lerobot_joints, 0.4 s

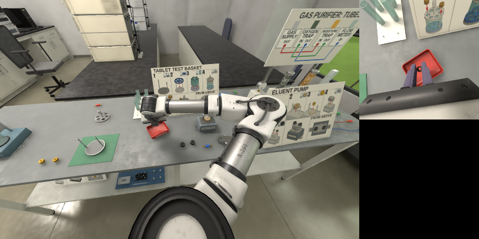R joints 46 102 -91 129 -110 73 76, 696 147 77, 48 11 -87, 23 -97 0, 14. Torso joints 601. Base. Camera 251 3 558, 70 2 -72, 3 -100 0
{"j1.pos": 45.7, "j2.pos": 101.7, "j3.pos": -91.0, "j4.pos": 129.4, "j5.pos": -110.1, "j6.pos": 73.1, "j7.pos": 76.0, "grip.pos": 12, "t1.pos": 601.0, "forward.pos": 0.0, "left.pos": 0.0, "turn_left.pos": 0.0}

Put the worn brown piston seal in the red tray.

{"j1.pos": 46.7, "j2.pos": 100.1, "j3.pos": -93.2, "j4.pos": 129.6, "j5.pos": -112.2, "j6.pos": 70.0, "j7.pos": 71.4, "grip.pos": 0, "t1.pos": 601.1, "forward.pos": 0.0, "left.pos": -0.1, "turn_left.pos": 0.0}
